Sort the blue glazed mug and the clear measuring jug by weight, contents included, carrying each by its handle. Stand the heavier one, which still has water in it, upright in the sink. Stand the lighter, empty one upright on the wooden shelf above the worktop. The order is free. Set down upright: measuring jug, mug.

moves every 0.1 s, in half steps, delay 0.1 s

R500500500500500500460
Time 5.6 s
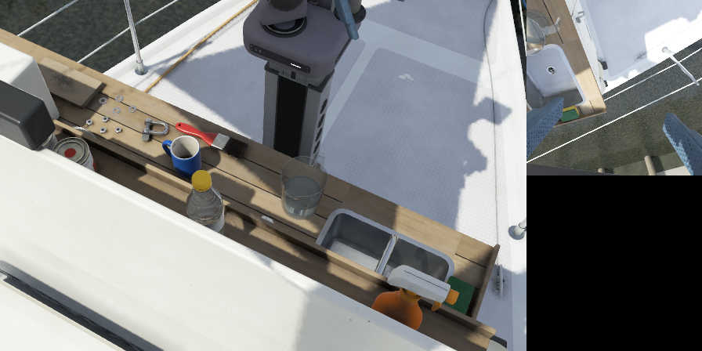C558 R569715487539590481575481564128e520681566

R500508494497496503460
R499522486492490506460
R502544474485480513464
R501566463475470521500
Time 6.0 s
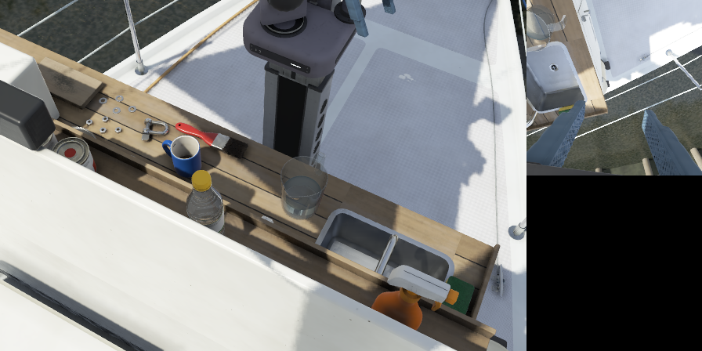C558 R569718485537591480572486568058e520681566

R500586456471460528500
R494598456469452534500
R489602462468448538500
R485600472469446539500
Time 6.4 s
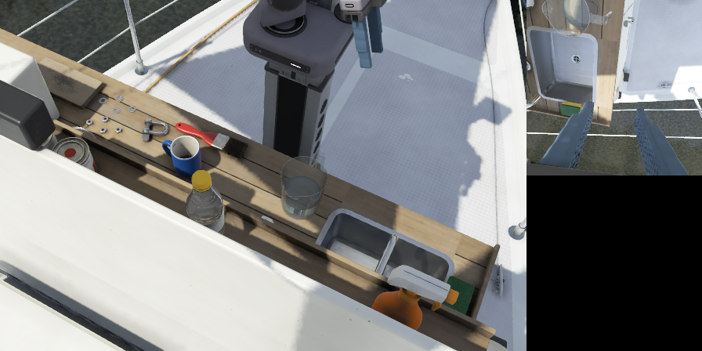C558 R568738475524592470546517587052e519681565

R482598481473446541500
R480598487479446543500
R478596491483448547500
R479592494486448547500
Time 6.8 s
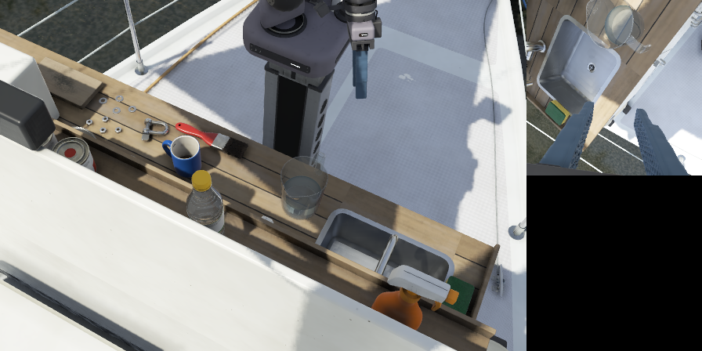C558 R563762471506591459492542590052e519681563

R476590497493448548500
R475588501499448548500
R473590502503448549500
R473588505506450549500
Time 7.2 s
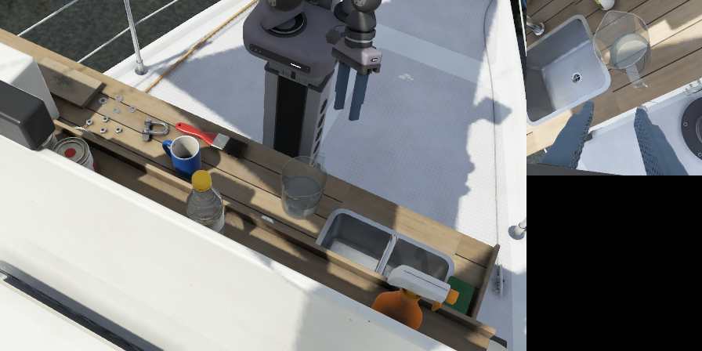C558 R559779471492589456448534578052e523680557

R473582505510452548500
R475578504513456542500
R479564499511468529500
R486546495508484515500
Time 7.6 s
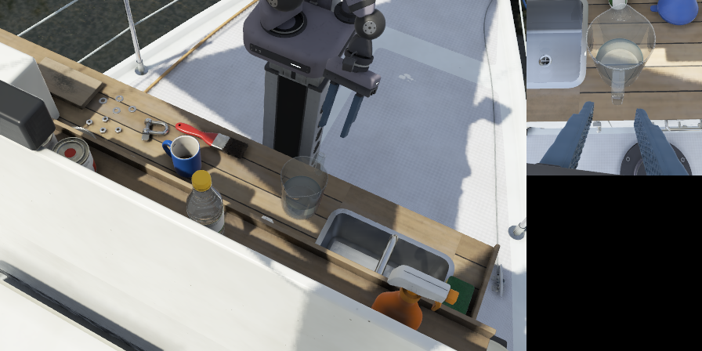C558 R553799471476587458416503554052e535682542

R491526495503494506500
R497510497
R500500500500500500500
hold
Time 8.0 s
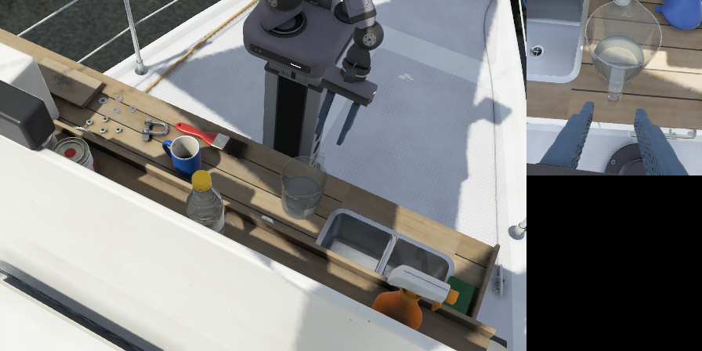C558 R552802471475587458414500552052e537683539

R500500500
R498506496
R495514493
R494526486500502500500
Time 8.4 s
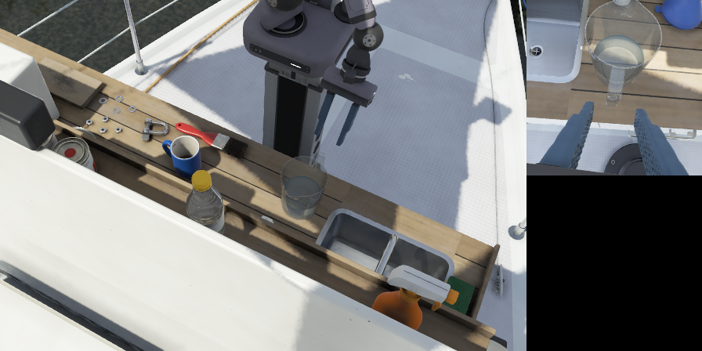C558 R552803470475587458415500552052e537683539

R489538479
R488546472500502500500
R486550471
R485548475
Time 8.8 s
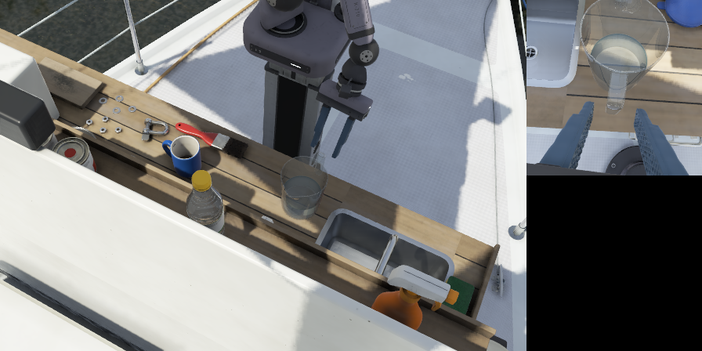C558 R549813464474587459415500553052e543688528

R486540479
R491532483
R494524489
R494520492
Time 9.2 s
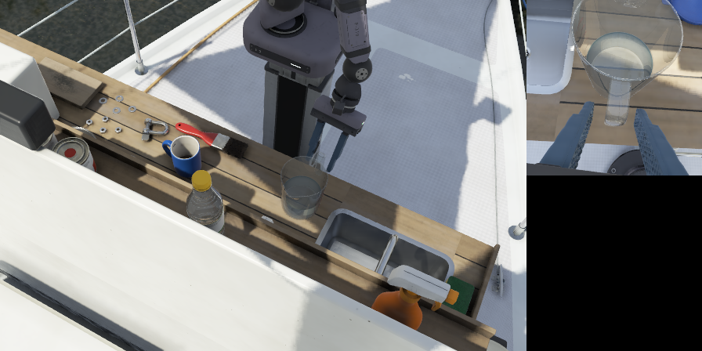C558 R547821461474587459415500553052e545692521

R495516493
R497510494
hold
hold
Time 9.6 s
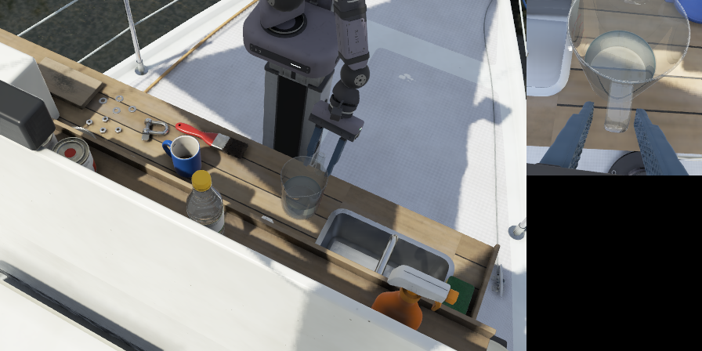C558 R546823460474587459415500553052e546693519

R500500500500502500460
R500500500500502500460
R500500500500500500460
R500500500500500500479
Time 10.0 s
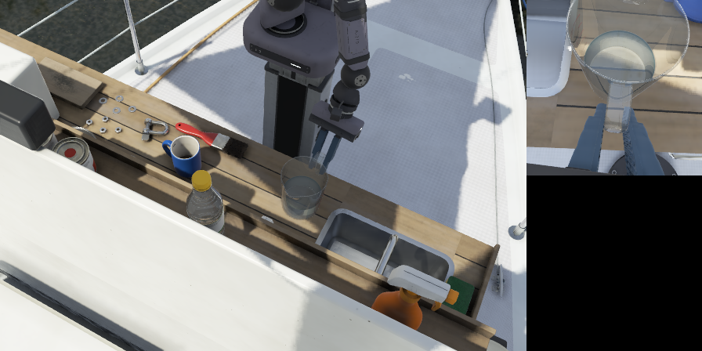C558 R546823460474587459416500554021e546694519

hold
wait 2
R500494500
R500484500
R500472500
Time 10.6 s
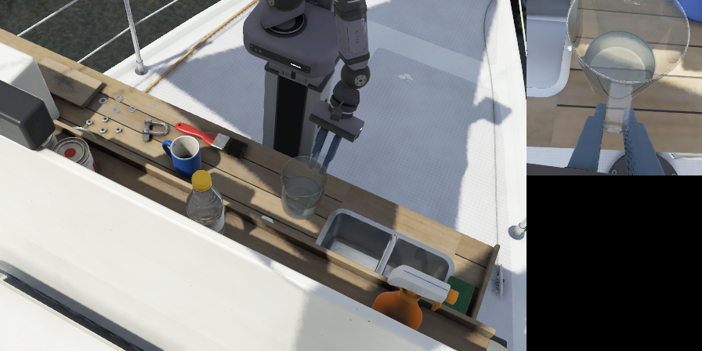C558 R546823460474588459416500554022e546693519

R500458497
R501458496
R503460497496498502500
R503472497
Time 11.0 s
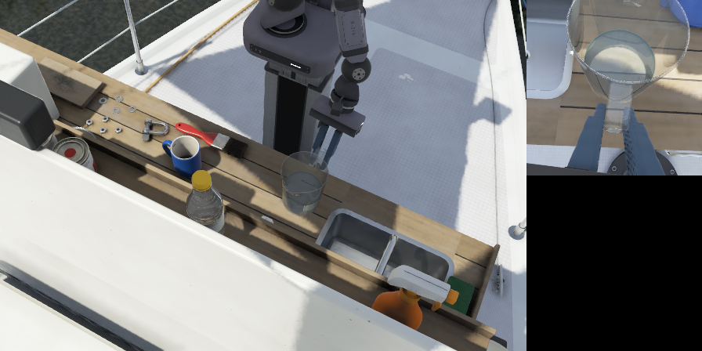C558 R546816460475588461416500554022e543690524

R500486500
R500494500
hold
R500494500496500504500
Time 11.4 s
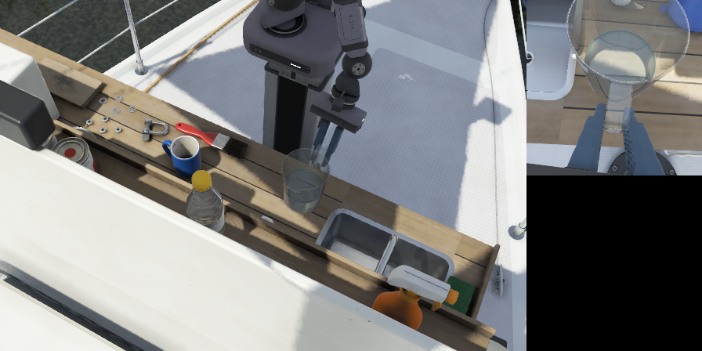C558 R546814460475588460415500553022e541689526

hold
R501492499494500503500
R504484496
R507474490496498502500
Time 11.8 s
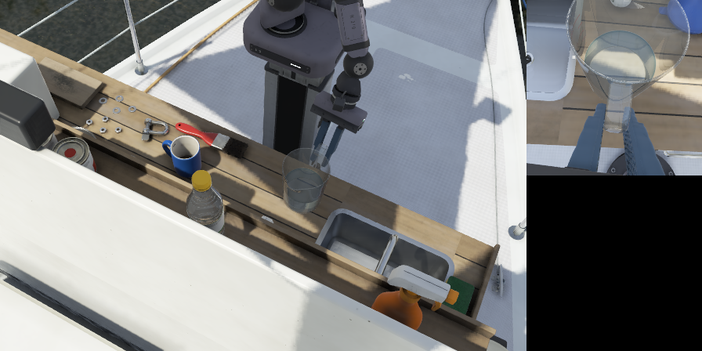C558 R546813459474588459415500553022e542689526

R513472480496494502500
R523476469497492503500
R536488452497488503500
R548500436496484502500
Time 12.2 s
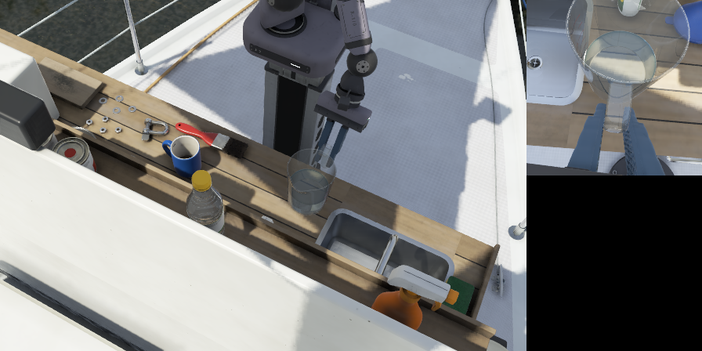C558 R550809454476588458413500549022e542689525

R554510427496482502500
R555518423496484502500
R552524420496486502500
R548530419494488500500
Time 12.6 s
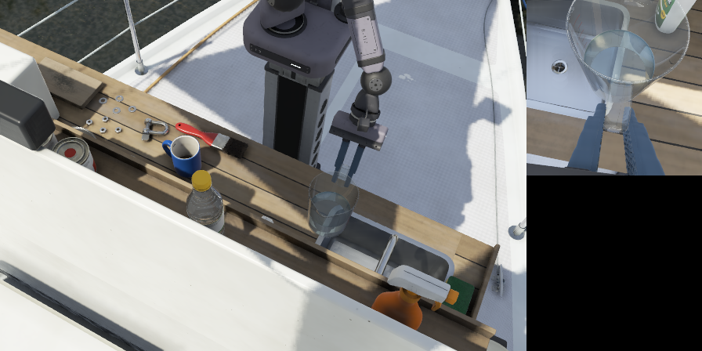C558 R562813438481588456408499538022e548698514

R541538421
R532546424496502502500
R520558431496510502500
R510568439494514500500
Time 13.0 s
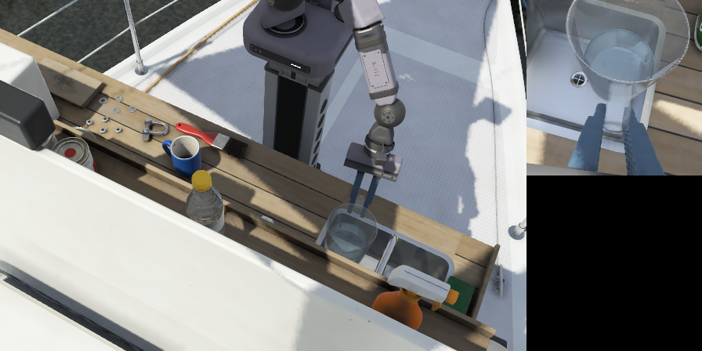C558 R569821423482588455407499536022e553709505

R502578453494514500500
R499582466494514500500
R496584480494510500500
R498576490
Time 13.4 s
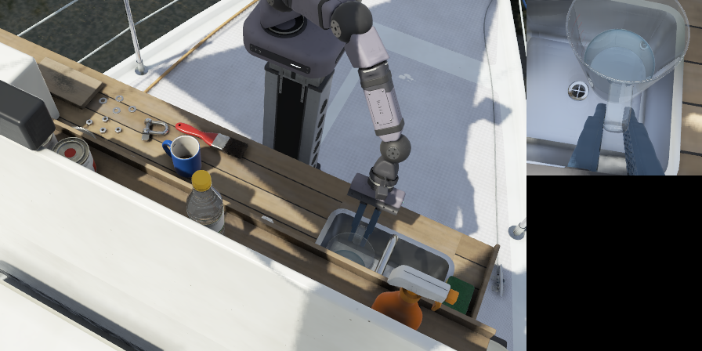C558 R571841412477587457411500546022e558732493

R500560497
R499542499496502502500
R500528500
R500518500
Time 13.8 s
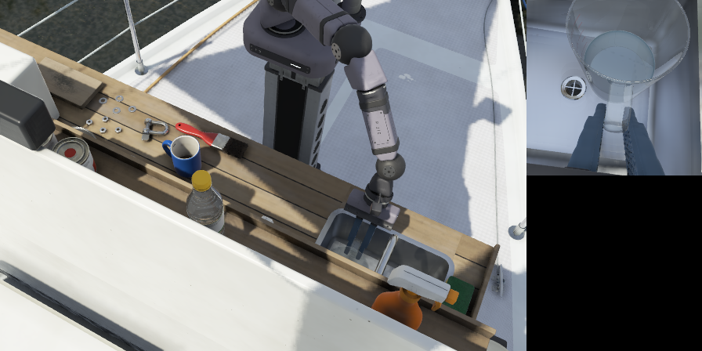C558 R570853411477587457412500547022e559740491

R501512499
R500508500
R500506500
R500506500
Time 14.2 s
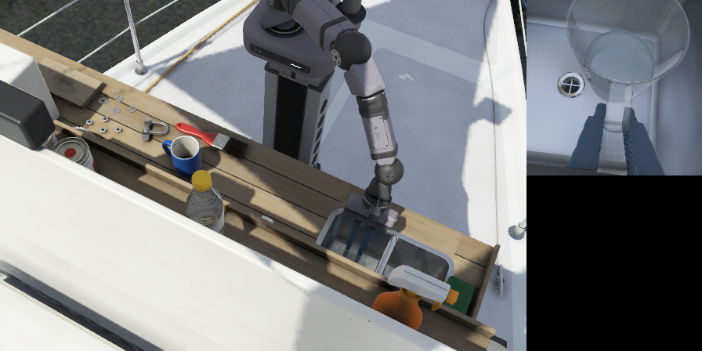C558 R570858411477587457412500547022e560744491

hold
hold
R499506499500500500530
R499508499503500497500
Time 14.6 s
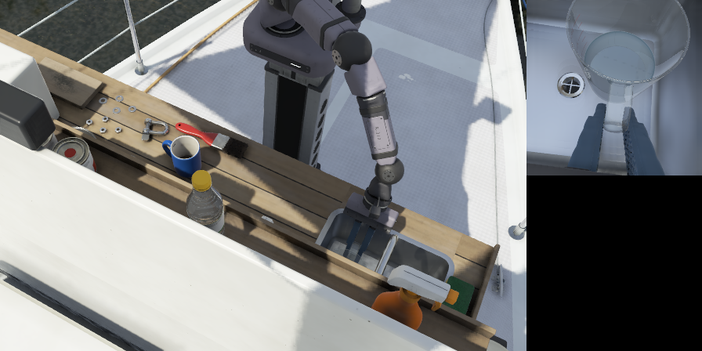C558 R570858411476587456412500547022e560744491

hold
hold
hold
hold
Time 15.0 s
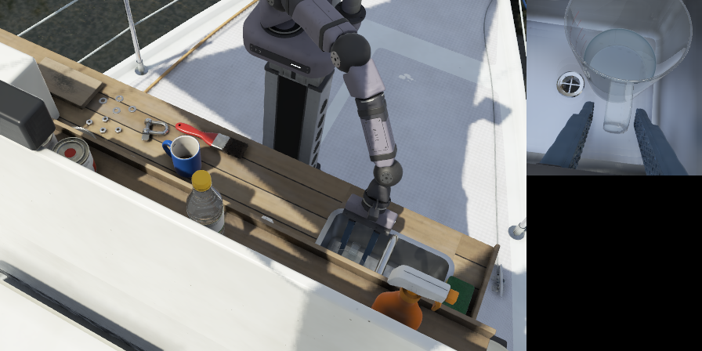C558 R570859411477587457412500547052e559745490

hold
R500498500
R500490500e500490500
R500476500e500476500
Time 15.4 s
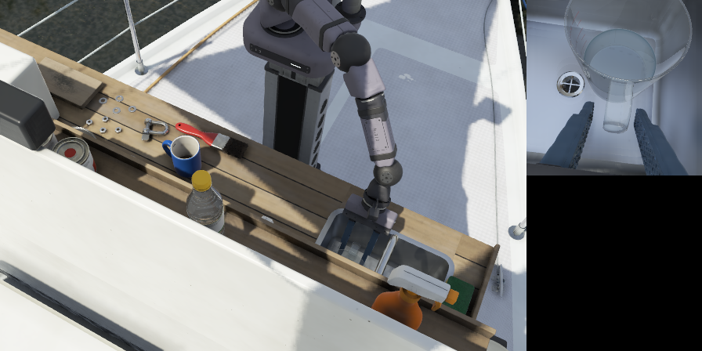C558 R570859411477587457412501547052e559745491

R500460500e501462501
R500452500e501456501
R500458500e501460501
R500464500e500464500
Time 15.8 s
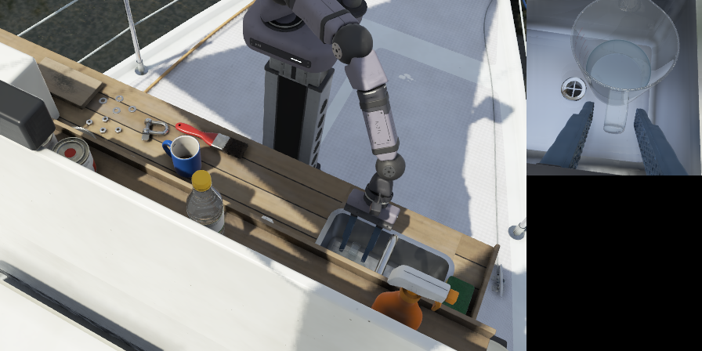C558 R570849411477587457412501547052e559735491

R500466500e500464500
R500460500e500460500
R500460500e500460500
R499464501e500462500
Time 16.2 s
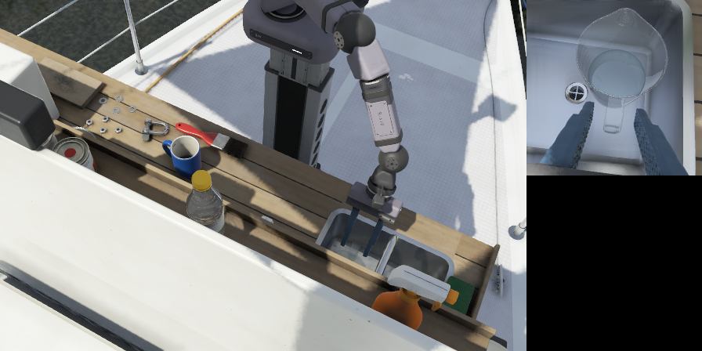C558 R570842411477587457412501547052e559728491

R500470500e501468499
R500482500e501482499
hold
hold
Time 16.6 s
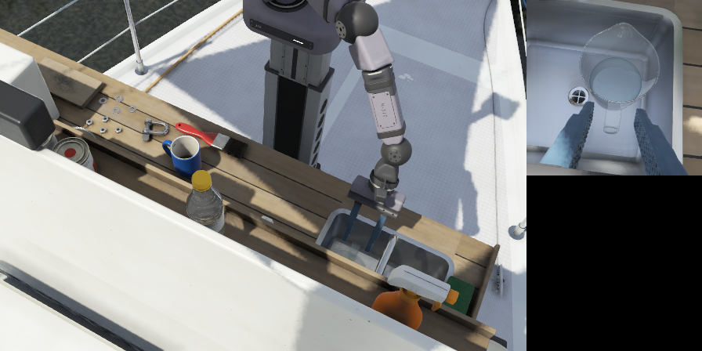C558 R570836411477587457412501547052e559722491

hold
hold
R497498500
R486492501501498499500
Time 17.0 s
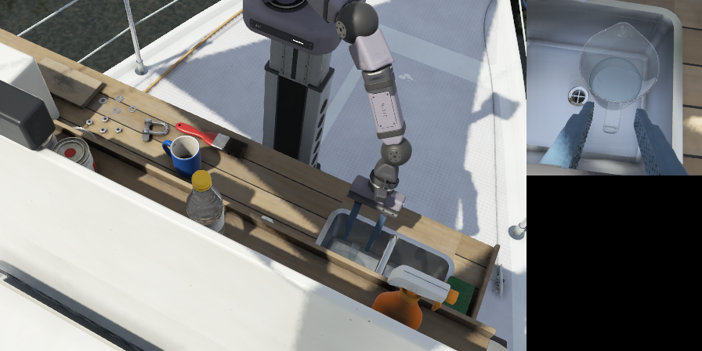C558 R570836411477587457412501547052e559722491

R472482501504496496500
R446470502508494491500
R427460506512490487500
R410452509514488485500
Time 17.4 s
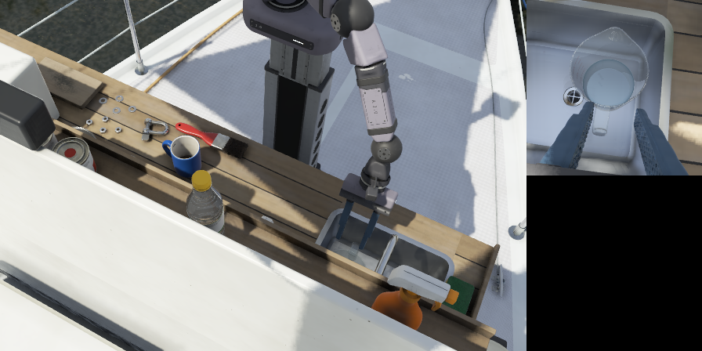C558 R562831412483590460410503544052e550711489

R400450514512486487500
R397452520511484491500
R398456525510482493500
R396460530508480494500
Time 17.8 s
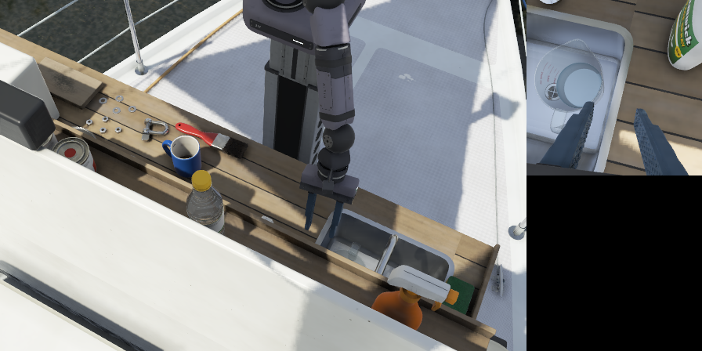C558 R543822415494594466407507536052e537699490

R395462534506478497500
R401468539503476497500
R405472543500474497500
R410476545497474497500
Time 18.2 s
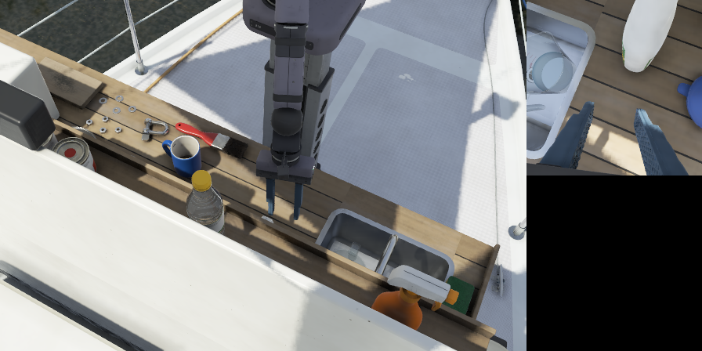C558 R520814422503595469403510521052e520689495

R411480546497474497500
R410482550496470499500
R406484557494468497500
R405488562493466496500
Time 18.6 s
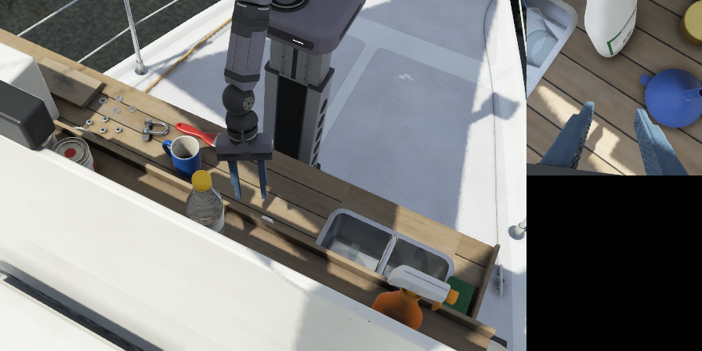C558 R500809433512594468401512501052e506684502

R406490563491464498500
R406494566490462499500
R409496569490460499500
R409500571492458500500
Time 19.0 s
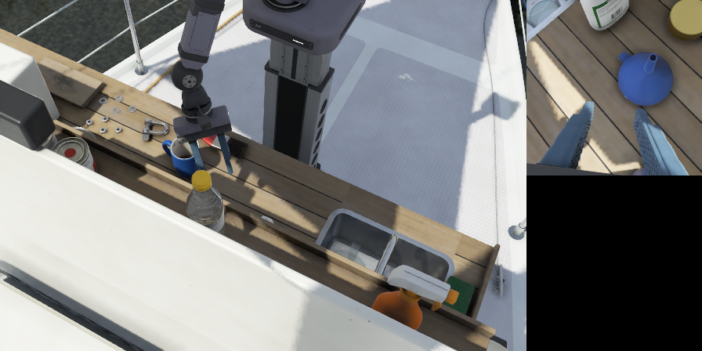C558 R476806449524591466405514471052e487684512

R409504574490456502500
R411508576489454500500
R414510576489454500500
R414514578489452503500
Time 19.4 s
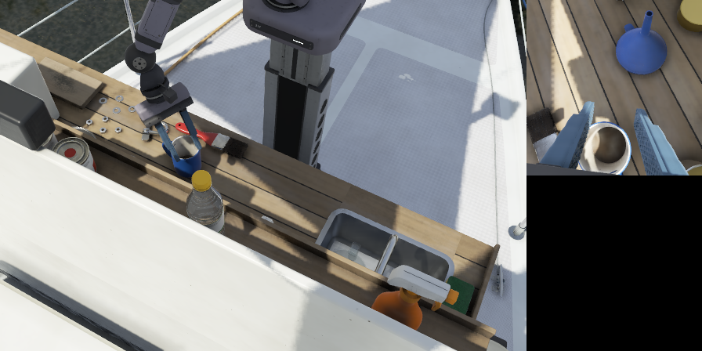C558 R459807463534589468418511444052e476689518

R417516575487452505500
R430518566489458503500
R445518553490466502500
R469520531493478502500
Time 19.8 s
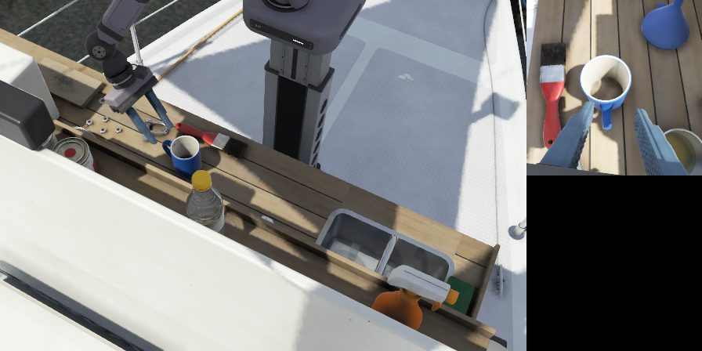C558 R440811481543586474445503416052e462703526

R489520512497488503500
R500514503
hold
hold
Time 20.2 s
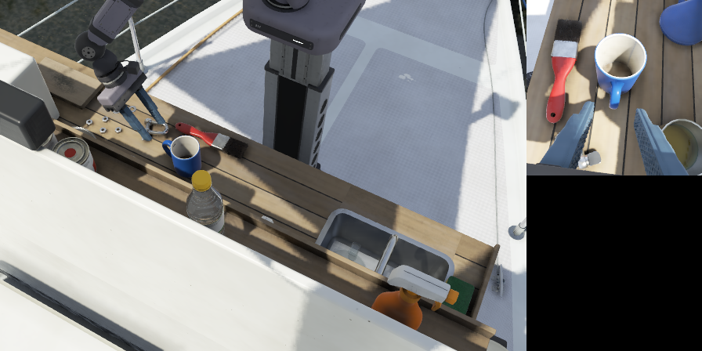C558 R437814484545586476452500412052e460706526

hold
R504510496
R510520493500498500500
R517532491500496500500
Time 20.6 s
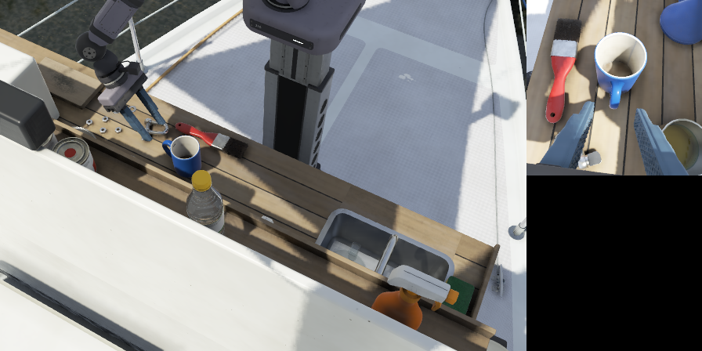C558 R437815484544586476452500412052e460706526

R521542489500494500500
R522544488
R519540488
R515532492
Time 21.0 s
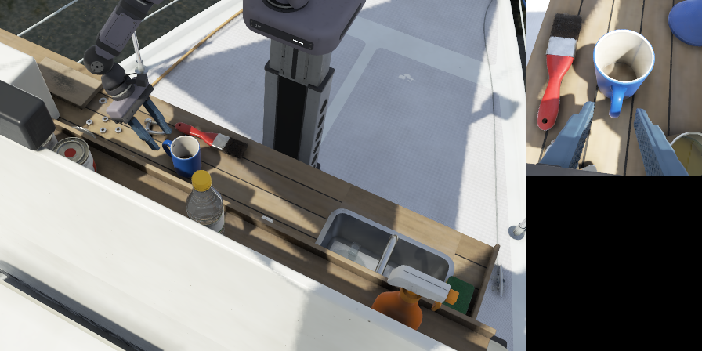C558 R442824481545586478455500411052e460712522

R513522495
R510518495
R507514495
R503508497
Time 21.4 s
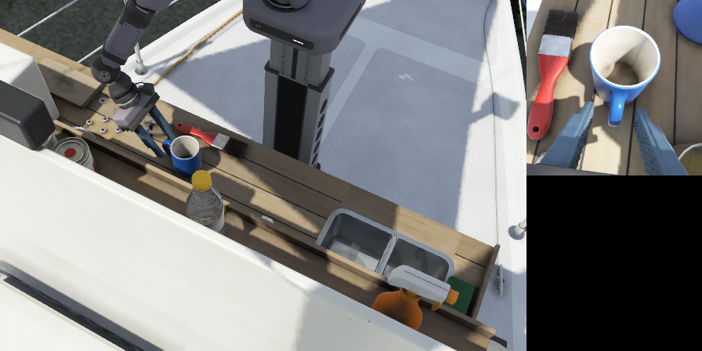C558 R444829480545586478455500411052e460714521

hold
hold
R500500500500500500460
R500500500500500500460
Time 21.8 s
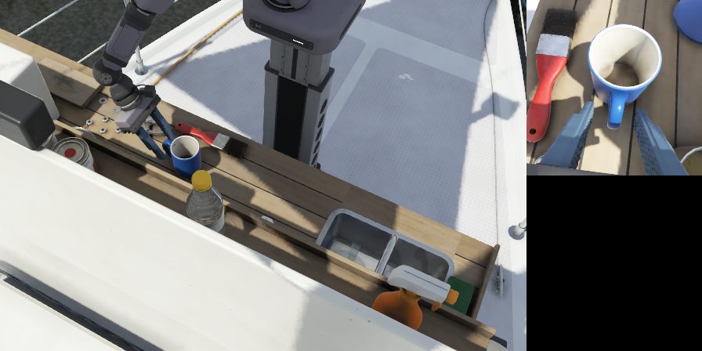C558 R445830480545586478455500411052e460715521

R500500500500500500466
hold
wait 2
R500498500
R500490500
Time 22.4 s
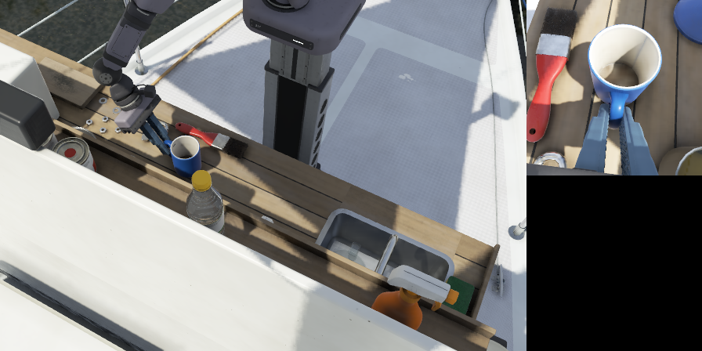C558 R445830480545586477455500411014e460714521

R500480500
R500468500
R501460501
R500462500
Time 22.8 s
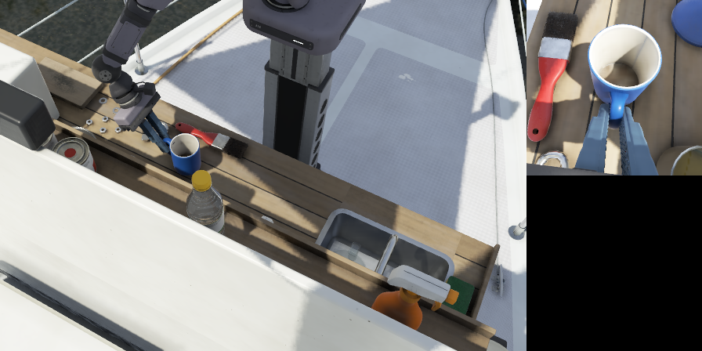C558 R445826479545587478455500411014e461711521

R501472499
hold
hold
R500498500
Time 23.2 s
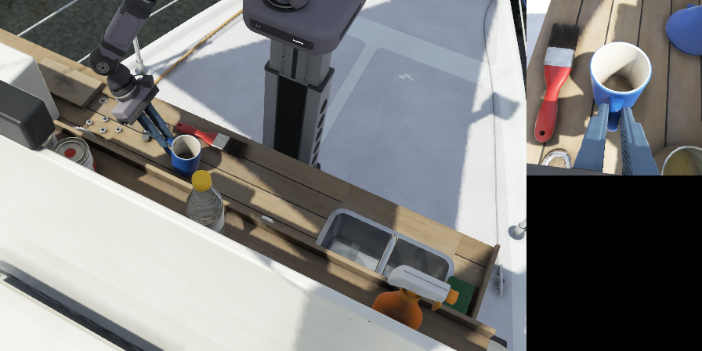C558 R445820479545586478455500411016e462707522

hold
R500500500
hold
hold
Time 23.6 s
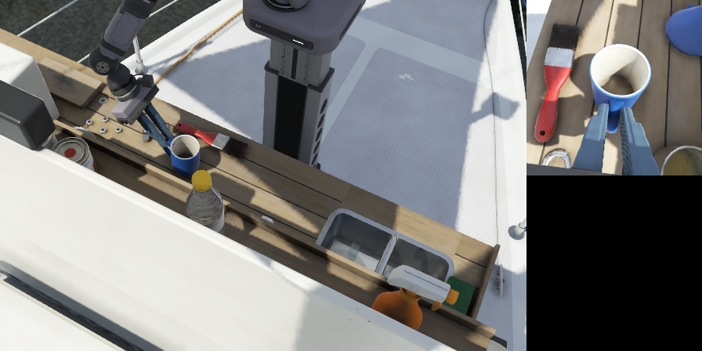C558 R445820479545586478455500411014e462707522

R500502500500502500538
hold
R500500500500500500500
hold
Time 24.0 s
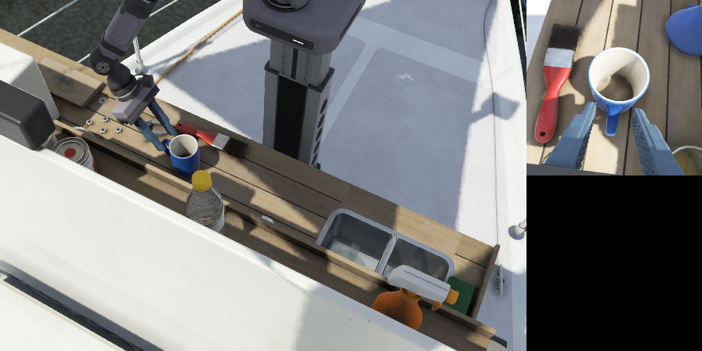C558 R445820479545586477455500411052e462707522

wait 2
R497500500
R490502505
R485506511
R485512511500502500500
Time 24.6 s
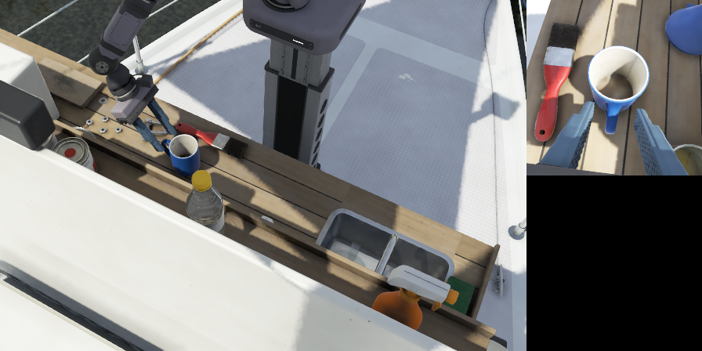C558 R444820480545586477455500411052e461708522

R486518509
R493524505
R503528500
R508526497
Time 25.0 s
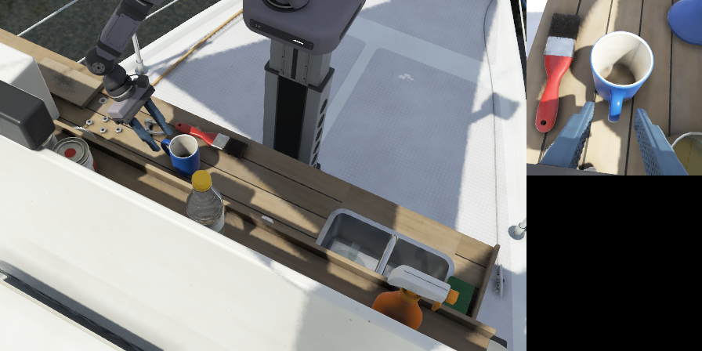C558 R441824482545586477454500411052e460711523

R510520495
R510516495
R507514495
hold
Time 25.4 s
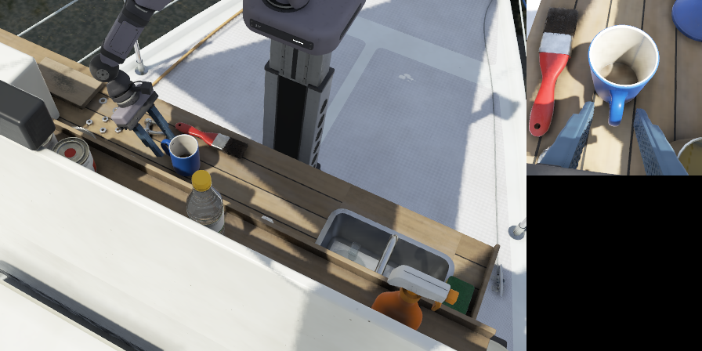C558 R443829481545586477454500411052e459714522

hold
R500500500
hold
R500500500500500500460
R500500500500500500460
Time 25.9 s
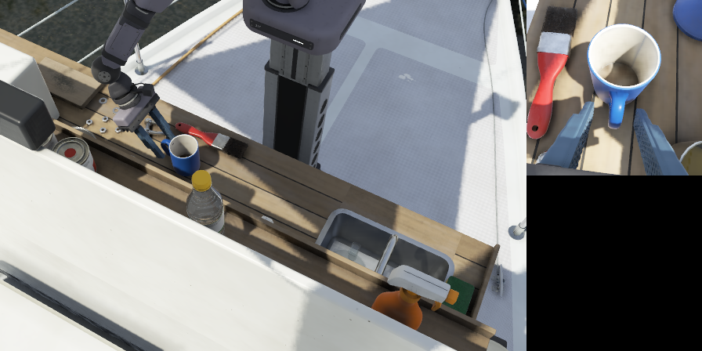C558 R444830481545586477454500411052e459715522

R500500500500500500460
R500500500500500500485
hold
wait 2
R500492500
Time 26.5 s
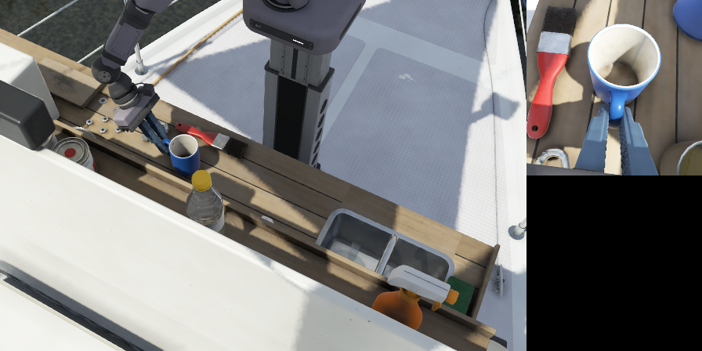C558 R444830481545586477454500411014e459715522

R500480500
R501466499
R501460499
R500464500
